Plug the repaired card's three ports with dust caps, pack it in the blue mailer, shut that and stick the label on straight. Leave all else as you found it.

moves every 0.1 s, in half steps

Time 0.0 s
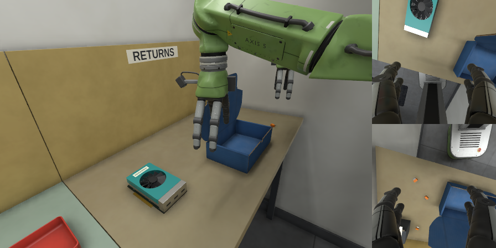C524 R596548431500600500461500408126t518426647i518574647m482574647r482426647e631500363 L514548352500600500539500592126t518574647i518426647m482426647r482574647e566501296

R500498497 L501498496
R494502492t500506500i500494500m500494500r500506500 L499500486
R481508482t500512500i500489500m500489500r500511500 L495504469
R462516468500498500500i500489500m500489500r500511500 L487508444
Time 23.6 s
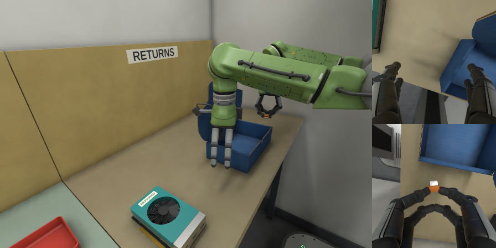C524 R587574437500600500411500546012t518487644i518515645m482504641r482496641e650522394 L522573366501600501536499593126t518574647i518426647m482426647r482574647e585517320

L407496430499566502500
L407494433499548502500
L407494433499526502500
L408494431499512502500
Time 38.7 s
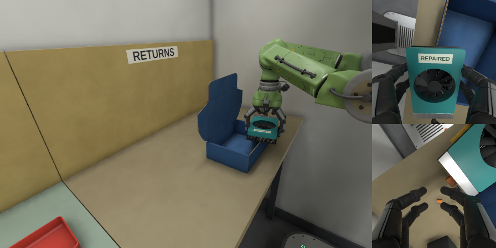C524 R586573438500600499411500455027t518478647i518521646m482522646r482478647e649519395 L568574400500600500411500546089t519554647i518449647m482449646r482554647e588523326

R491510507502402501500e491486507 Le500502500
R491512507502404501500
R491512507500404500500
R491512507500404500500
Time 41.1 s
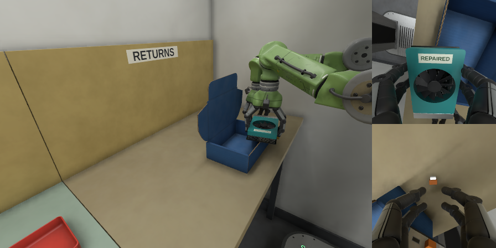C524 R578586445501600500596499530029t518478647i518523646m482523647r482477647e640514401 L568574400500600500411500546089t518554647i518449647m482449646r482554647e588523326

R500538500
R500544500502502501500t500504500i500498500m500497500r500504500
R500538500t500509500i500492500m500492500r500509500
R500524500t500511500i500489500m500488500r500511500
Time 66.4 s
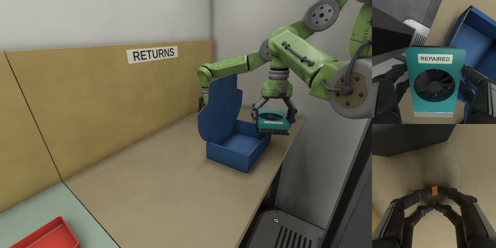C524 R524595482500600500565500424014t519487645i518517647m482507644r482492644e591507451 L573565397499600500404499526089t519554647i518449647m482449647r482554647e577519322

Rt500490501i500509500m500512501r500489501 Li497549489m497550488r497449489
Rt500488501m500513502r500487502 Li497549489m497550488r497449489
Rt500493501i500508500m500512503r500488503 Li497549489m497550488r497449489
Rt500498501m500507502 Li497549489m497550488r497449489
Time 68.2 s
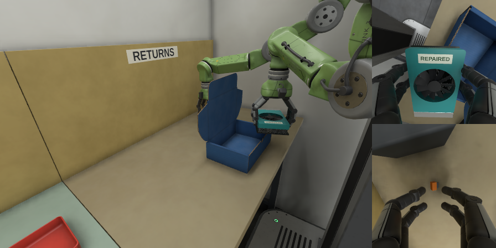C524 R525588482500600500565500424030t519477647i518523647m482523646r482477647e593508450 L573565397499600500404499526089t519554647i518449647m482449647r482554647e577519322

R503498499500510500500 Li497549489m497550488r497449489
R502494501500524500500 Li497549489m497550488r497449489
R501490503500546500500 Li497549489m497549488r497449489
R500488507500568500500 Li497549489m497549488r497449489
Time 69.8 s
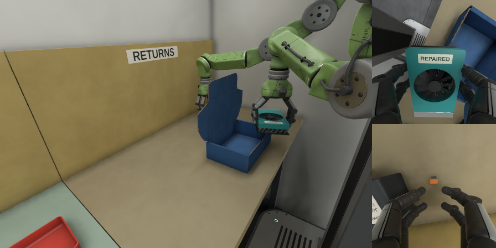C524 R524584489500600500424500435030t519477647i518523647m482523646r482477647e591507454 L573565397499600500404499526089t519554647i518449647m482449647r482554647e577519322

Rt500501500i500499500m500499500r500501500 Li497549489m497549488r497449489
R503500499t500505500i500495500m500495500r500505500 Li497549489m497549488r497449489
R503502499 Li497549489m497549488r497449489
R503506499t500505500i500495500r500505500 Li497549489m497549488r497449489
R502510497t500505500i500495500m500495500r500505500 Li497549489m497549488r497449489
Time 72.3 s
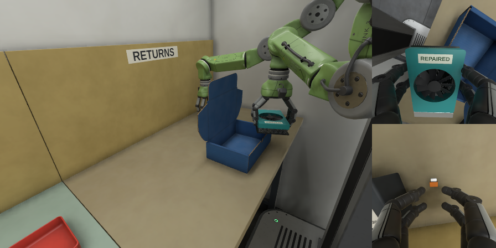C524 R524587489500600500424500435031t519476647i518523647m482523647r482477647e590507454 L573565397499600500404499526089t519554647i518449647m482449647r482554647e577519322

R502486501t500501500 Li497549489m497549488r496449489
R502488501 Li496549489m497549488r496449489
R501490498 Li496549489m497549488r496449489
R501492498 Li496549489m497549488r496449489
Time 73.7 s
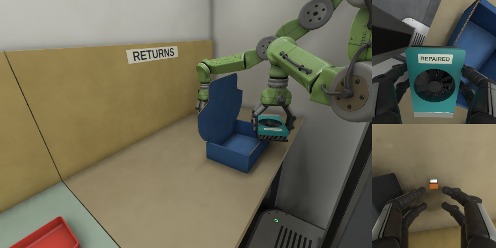C524 R524592490500600500424500435029t519478647i518523647m482523647r482478647e589506455 L574573397499600500403499526089t519554647i518449647m482449647r482554647e577520321

R503528499t500512500i500488500m500488500r500512500 L503518499i496549489m496549488r496449489
R502516501t500504499i500496499m500496499r500504499 L503506499i496550489m496549488r496449489
Rt500515494i500477490m500478491r500523490 Li496549489m496549488r496449490
Rt500530482i500456471m500460473r500541472 L501498498i496549489m496549488r496449490
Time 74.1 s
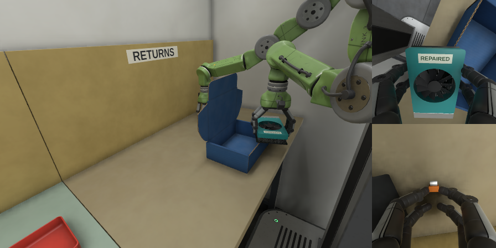C524 R524595490500600500424500435015t519485646i518515646m482508643r482493643e588506456 L574574397500600501403500526089t519554647i518449647m482449646r482554647e577520320

Rt500542468i500445450m500449453r500551452 Li496549489m496549488r496449490
Rt500542468m500457459r500543459 Li496549490m496549489r496449490
Rt500542468i500446450m500456459r500543459 Li496549490m496549489r496449490
R501492498 Li496549489m496549488r496449490
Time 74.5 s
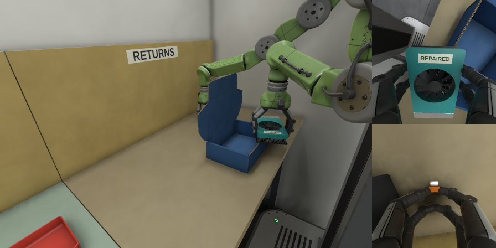C524 R524595490499600500424500435012t519487645i518515645m482505641r482497641e588506455 L574574397500600501403500526089t519554647i518449647m482449646r482554647e577520320

R504482498t499541470i500445449 Li496549489m496549488r496449490
R515466495500504500500 Li496549489m496549488r496449489
R531454491500510500500 L503498499500500500500i496549490m496549489r496449490
R557448483500518500500 Li496549489m496549488r496449490
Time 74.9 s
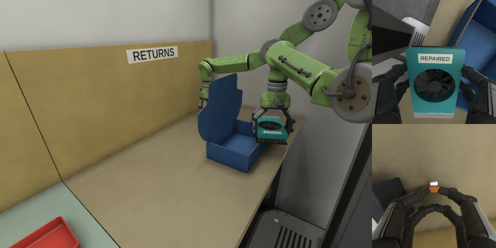C524 R527588489499600500421499439012t518487645i518515645m482505641r482497641e593509453 L574574397500600501404500526089t519554647i518449647m482449646r482554647e577520320

R583446476500524500500 Li496549489m496549488r496449490
R598444471499530497500e589528458 Li496549489m496549488r496449490e499502502
R602444471499532497500e586516459 Li496549490m496549489r496449490e499504502
R600450467498532499500 Li496549490m496549489r496449490
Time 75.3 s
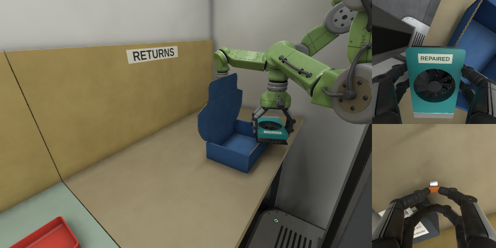C524 R547576483499600501410499457012t518487645i518515645m482505641r482497641e612516444 L574574397500600501403500526089t519554647i518449647m482449647r482554647e577520320

R599460462498530499500 Li496549490m496549489r496449490
R596472451499532497500 Li496549489m496549488r496449489
R593484437499532497500 Li496549489m496549488r496449489
R592490427499532497500 Li496549489m496549488r496449490
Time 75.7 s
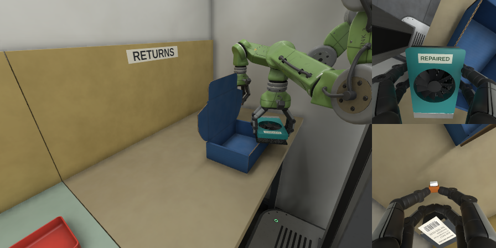C524 R566571472499600501403499478012t518487645i518515645m482505641r482497641e630519433 L574574397500600501403500526089t519554647i518449647m482449646r482554647e577520320

R591494425498532499500 Li496549489m496549488r496449490
R594496424498532499500 Li496549489m496549488r496449490
R591498425498530499500 Li496549490m496549489r496449490
R576498429499530497500 Li496549490m496549489r496449490
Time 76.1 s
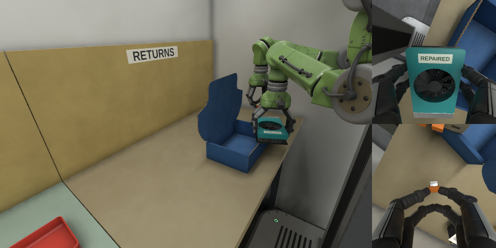C524 R585570457499600501400499500012t518487645i518515645m482505641r482497641e651518422 L574574397500600501403500526089t519554647i518449647m482449647r482554647e577520320

R554502435499532497500 Li496549490m496549489r496449490
R508508449498530499500 Li496549489m496549488r496449489
R458516462498528499500 Li496549489m496549488r496449489
R436520467498524499500 Li496549489m496549488r496449489
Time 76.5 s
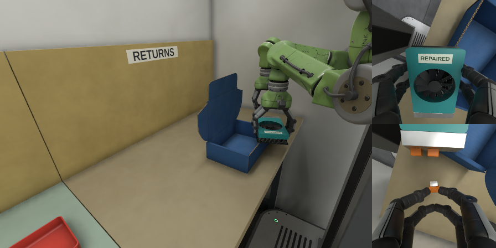C524 R584572446500600501402499521012t518487645i518515645m482505641r482497641e658518422 L574574397500600501403500526089t519554647i518449647m482449646r482554647e577520320

R441520466498516499500 Li496549489m496549488r496449490
R464516466497508501500 Li496549489m496549488r496449490
R483508473 Li496549489m496549488r496449490
R498502485 Li496549489m496549488r496449490
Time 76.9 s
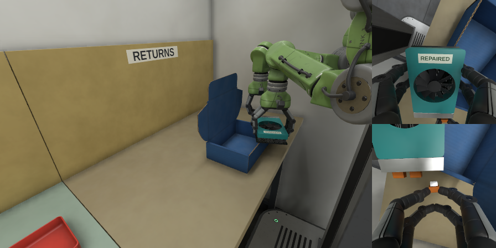C524 R577575440500600500404500527012t518487645i518515645m482505641r482497641e652521426 L574574397500600501404500526089t519554647i518449647m482449646r482554647e577520320

R501500494 Li496549489m496549488r496449490
Li496549490m496548489r496449490
Li496549490m496548489r496449490
Li496549489m496549488r496449490
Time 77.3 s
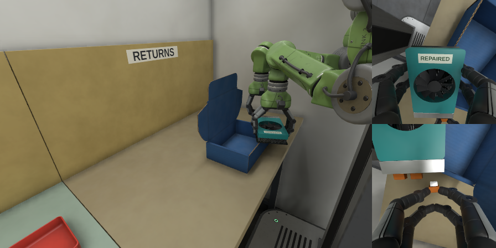C524 R577575440500600500404500527012t518487645i518515645m482505641r482497641e652521426 L574574397500600501403500526089t519554647i518449647m482449646r482554647e577520320

Li496549489m496549488r496449490
R499498497500498500500t501540471i499445449 Li496549489m496549488r496449490
R495498492502490501500i499445449 Li496549489m496549488r496449490
R492498486502482501500i499445449 Li496549490m496549489r496449490
R490500482500478500500i499445449 Li496549490m496549489r496449490
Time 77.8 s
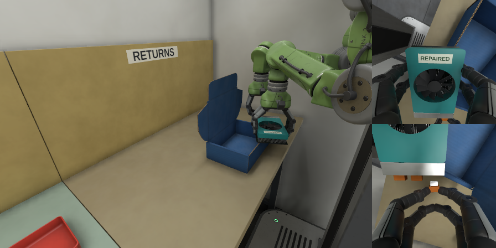C524 R576574439499600501402499520012t519487645i518515645m482505641r482497641e652521426 L574574397500600501403500526089t519554647i518449647m482449646r482554647e577520320

R490500482500478500500i499445449 Li496549489m496549488r496449490
R492498486i499445449 Li496549489m496549488r496449490
R496498488i499445449 Li496549489m496549488r496449489
R499500490i499445449 Li496549490m496549489r496449490
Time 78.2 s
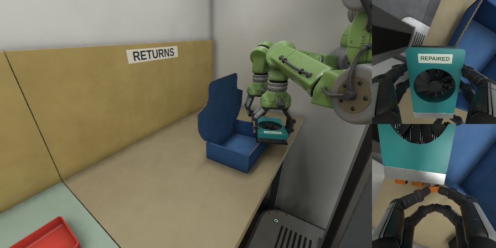C524 R574574435499600501401499510012t519487645i518515645m482505641r482497641e651521427 L574574397500600501403500526089t519554647i518449647m482449646r482554647e577520320

R498500487i499445449 Li496549489m496549488r496449490
R497500486i499445449 Li496549489m496548488r496449490
R498502485i499445449 Li496549489m496548488r496449490
R498502485i499445449 Li496549489m496548488r496449490
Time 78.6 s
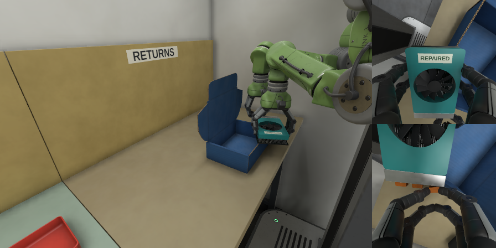C524 R574574434499600501401499510012t518487645i518515645m482505641r482497641e651521428 L574574396500600500403500525089t520554647i518449647m482449646r482554647e577520320

Ri499445449 Lt500467497i496549490m496548489r496450490
Ri499445449 Li496548490m496547489r496450491
R499502490i499445449 Li496548490m496547489r496450491
Ri499445449 Li496548490m496547489r496450491
Ri498445449 Li496548490m496547489r496450491
Ri498445448 Li496549490m496547489r496450490
Ri498445448 Li496549490m496547489r496450490
R501500491i498445448 Li496549490m496548489r496450490
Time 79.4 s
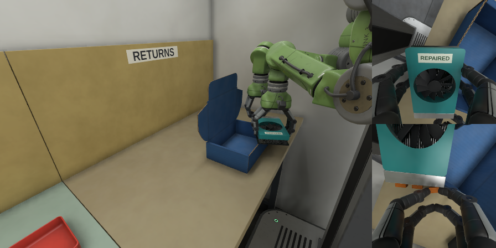C524 R574574433499600501401499510012t518487645i518515645m482505641r482497641e650521428 L574575396501600500403501524089t520554647i518449647m482449646r482554647e578520320

R502500497i498445448 Li496549490m496548489r496450490
R503500502t501529484i498457471m500468477r500532477 Li496549490m496548489r496450491
Rt500507497i499488496m500491496r500509496 Li496549490m496548489r496450490
R502502501500500500500t500499500i500500501m500500501r500500501 Li496549490m496548489r496450490
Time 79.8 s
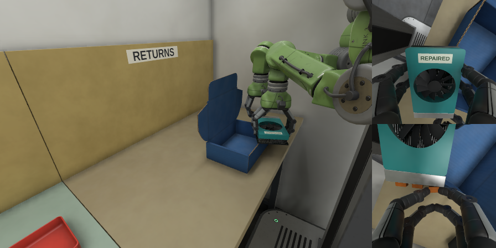C524 R574574434499600501401499510013t518486645i518515646m482506642r482496642e651521428 L574574396501600500403500525089t520554647i518449647m482449646r482554647e577520320

R500502500t500499500i500501500m500501500r500499500 Li496549490m496548489r496450490
R499502502t500499499i500501499m500501499r500499499 Li496548490m496548489r496450491
R501500503t500498500i500502500m500501499r500499499 Li496548490m496548489r496450491
R502500508t500495500i500505500m500507501r500491501 Li496548490m496548489r496450491
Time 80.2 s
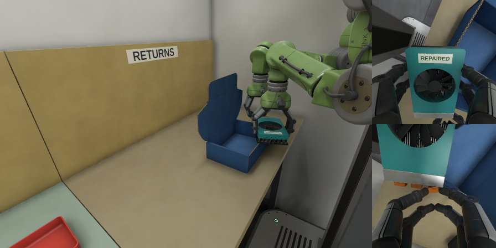C524 R574574434499600501400499510018t517483645i518517646m482508642r482494642e650521428 L574574396500600501403500526089t520554647i518449647m482449646r482554647e577520320

R506500518t501493501i500506500m500511503r500488503 Li496548490m496548489r496450490
R505500522500498500500t501496501i500497500m500504504r500495504 Li496549490m496548489r496450490
R504500517t501497501i500496500m500502503r500498503 Li496548490m496548489r496450490
R504500509500496500500i500496501m500499502r500500502 Li496548490m496548489r496450490
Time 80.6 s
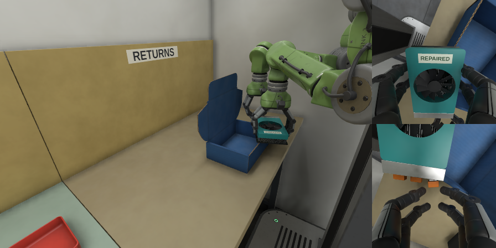C524 R574574438499600500400499509025t518477646i518518646m482515646r482485646e650521427 L574574397500600501403500526089t520554647i518449647m482449646r482554647e577520320

R501500506500494500500i500496501m500497501r500503501 Li496548490m496548489r496450491
R500500504i500496500m500496500 Li496548490m496548489r496450490
R500502504500496500500i500494500m500495500r500504500 Li496548490m496548489r496450490
R501502506500496500500i500494500m500495500r500505500 Li496548490m496548489r496450490
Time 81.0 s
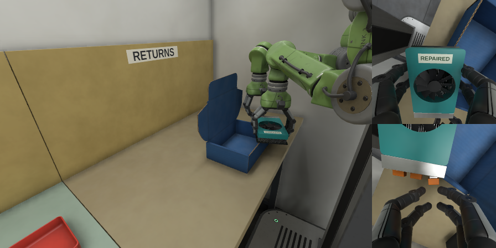C524 R574575439499600500400499506021t519477646i518514647m482512647r482488647e650521427 L574574397500600501403500526089t520554647i518449647m482449646r482554647e577520320

R500500504500496500500i500495500m500495500r500505500 Li496548490m496548489r496450490
R501500503500496500500i500494500m500495500r500505500 Li496548490m496548489r496450490
Ri500494500m500495500r500505500 Li496548490m496548489r496450491
Rt500501500i500497499m500498499r500502499 Li496548490m496548489r496450491
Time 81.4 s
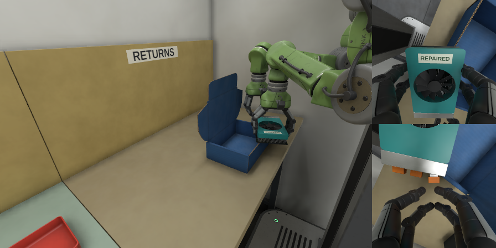C524 R574575440499600500400499503015t519477646i518508647m482507647r482493647e650521427 L574574397500600501403500526089t520554647i518449647m482449646r482554647e577520320

Rt500516495i500480489m500479489r500521489 Li496548490m496548489r496450490
Rt500503500i500498499m500497499r500503499 Li496548490m496548489r496450490
Rt500503501i500501502 Li496548490m496548489r496450490
Rt500500502m500499500 Li496548490m496548489r496450490
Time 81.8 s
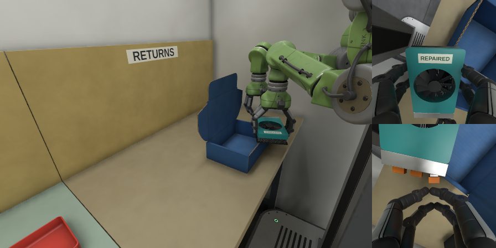C524 R574575440499600500400499503002t519482646i518501644m482506647r482493647e650521427 L574574397500600501403500526089t520554647i518449647m482449646r482554647e577520320

Rt500503501i500503502r500502500 Li496548490m496548489r496450490
Rt500505500 Li496548490m496548489r496450491
Rt500505500 Li496548490m496548489r496450491
R502498497500504500500t500505500r500503499 Li496548490m496548489r496450490
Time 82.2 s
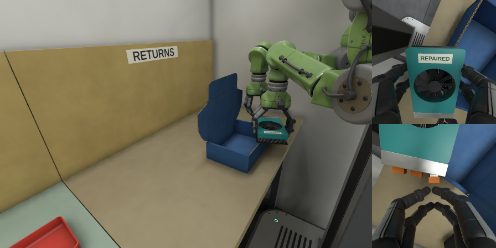C524 R574575440499600500400499503001t519487647i518504646m482507647r482493648e650521427 L574574397500600501403500526089t520554647i518449647m482449646r482554647e577520320

R504498490500510500500t500505500 Li496548490m496548489r496450490
R504500486500516500500t500505500 Li496548490m496548489r496450490
R505500484500520500500t500505500 Li496548490m496548489r496450490
R504500486500522500500t500505498i500494497m500493497r500508496 Li496548490m496548489r496450491
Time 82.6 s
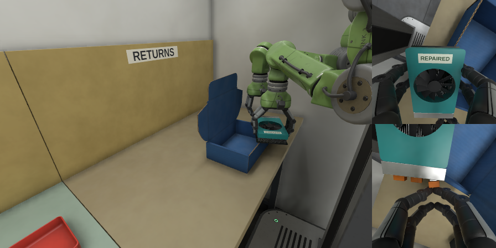C524 R575575437500600501401500513000t518491647i518505647m482507647r482493647e651521427 L574574397500600501403500526089t520554647i518449647m482449646r482554647e577520320

R506500487500524500500t500510495i500485493m500484493r500516492 Li496548490m496548489r496450491
R502500482499518502500t500527483i500463473m500461473r500538473 Li496548490m496548489r496450491
R499500476t501539468i500450448m500448448r500551448 Li496549490m496548489r496450490
R494500475t501541464i500449442m500447441r500553441 Li496549490m496548489r496450490
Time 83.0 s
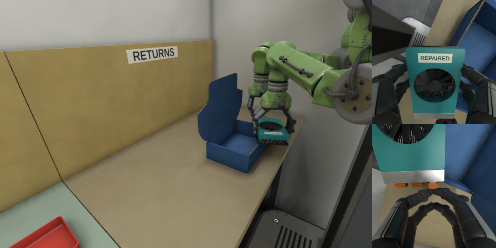C524 R575575435499600501403499526000t517494646i518503646m482504646r482495646e652521427 L574575396500600500403500525089t520554647i518449647m482449646r482554647e577520320

R495500478498500499500m500448442 Li496549490m496548489r496450491
R495500481t501539466
Rr500552442
Lt498467496m500549489r500449490
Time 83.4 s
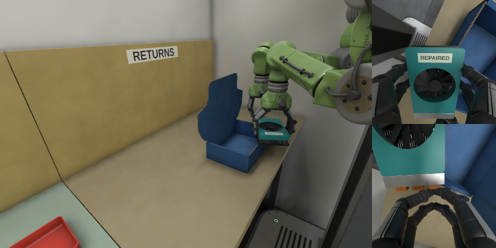C524 R575575433500600502403499526000t517495645i518503646m482504646r482496646e651521428 L574575395501600500403501524089t520554647i518449647m482449646r482554647e578520319

hold
hold
R500498500 L502488513
R505498510 L501476514502508501500
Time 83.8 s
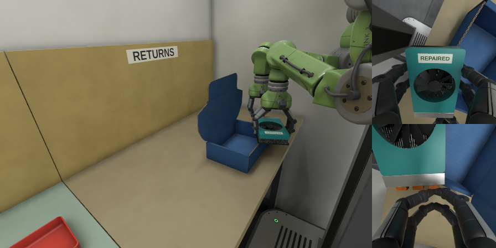C524 R575575434500600501403499526000t517495645i518503646m482504646r482496646e652521428 L574574396500600500403500524089t519554647i518449647m482449646r482554647e577520319

R513498529 L497464517502516501500
R525502548t501538468i500449444m500449444r500552444 L491458518502526501500
R542506568t501528479i500459463m500458463r500542463 L485460521500540500500
R554510580t501504496i500489491m500488491r500512491 L480466525500548500500
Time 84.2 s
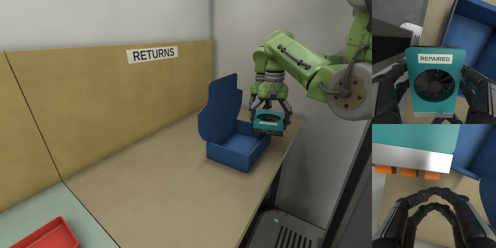C524 R582576445499600500403499526000t518495645i518503646m482504646r482496646e655521424 L571566400500600500411500545089t519554647i518449647m482449646r482554647e578520324

R561514584t501484501i500516500m500515500r500485500 L480474525500546500500
R559514579t501483502i500520502m500518501r500482501 L484482518500538500500
R548512563i500519503m500517502e499500478 L491490511502522501500e502490513
R532508543
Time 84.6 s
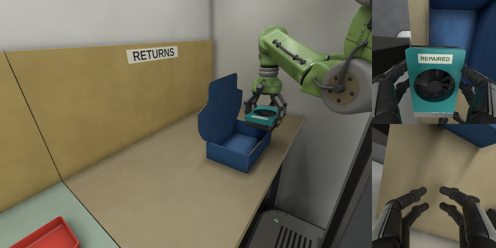C524 R592579460499600500403499526026t519478646i518520646m482520646r482480646e656520417 L568563404500600500423500564089t519554647i518449647m482449646r482554647e579520330

R517504522
hold
L501496498
hold
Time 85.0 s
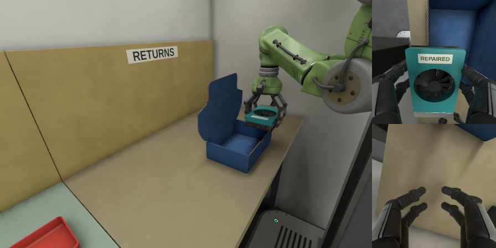C524 R594579462499600501403499526030t519477647i518523647m482523647r482478647e655520415 L568563403500600500423500564089t519554647i518449647m482449646r482554647e579519330

hold
hold
L500498500
L499500502
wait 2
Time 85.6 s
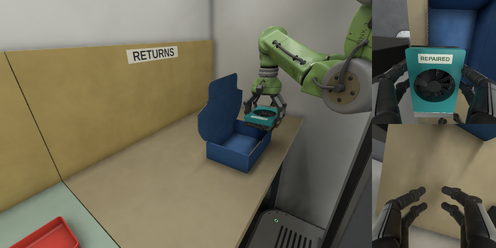C524 R594579462499600501403499526030t519477647i518523647m482523647r482478647e656520416 L568564404500600500423500564089t519554647i518449647m482449646r482554647e579519330

hold
B498501500
B489506500
B475513500
R504496493 B461520499
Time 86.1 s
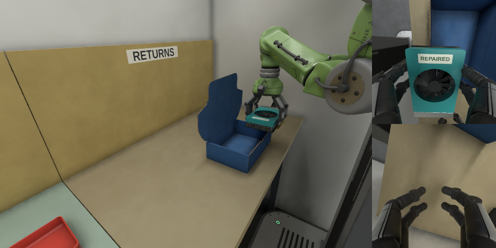C524 R595580459500600500403500526030t519477647i518523647m482523647r482478647e658520411 L569564401500600499423501564089t519554647i518449647m482449646r482554647e581519325

B452524499
B447527499
B447527499
B451525499
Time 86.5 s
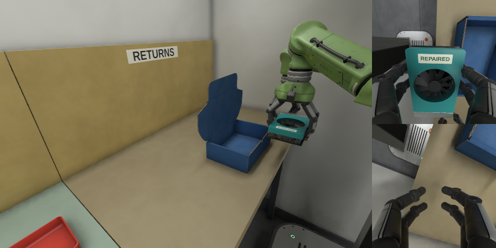C524 R606578434499600501403499526030t519477647i518523647m482523647r482478647e668520389 L580564376499600500423499564089t519554647i518449647m482449646r482554647e591519303

Li499548490m499549489r499450491 B460520499
L495500511498500499500i499548490m499549489r499450491 B473514500
Li499548490m499549489r499450490 B487507500
Li499548490m499550489r499450490
